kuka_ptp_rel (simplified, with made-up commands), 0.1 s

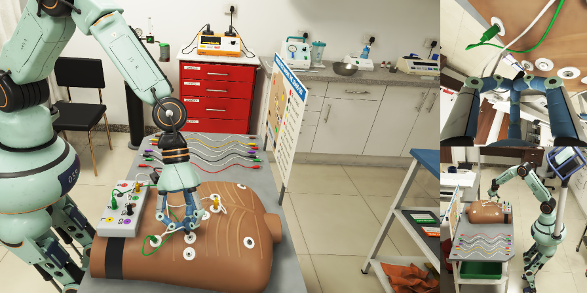R joints 28 33 97 -41 27 -11, 500 -365 146, 18 -48 -86, 95 31 2, 1, tips 0 -8 132, 7 3 130, -6 7 133. Torso joints 303. Base. Camera 538 -828 631, 5 86 -50, 100 -2 6

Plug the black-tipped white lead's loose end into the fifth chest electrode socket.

PTP_REL {A1 -0.01, A2 0.26, A3 -0.33, A4 0.09, A5 0.06, A6 -0.10}
GRIP(0.0)
